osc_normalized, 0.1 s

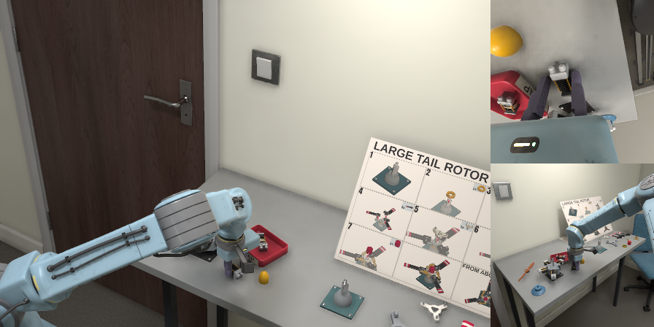R 539 -228 20, 0 0 -100, -94 34 0, 35. Camera -461 -842 1092, 73 42 -54, 51 -86 2

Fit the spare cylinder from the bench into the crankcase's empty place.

[0.003, -0.002, -0.005, 0.000, 0.000, 0.000, 0.02]
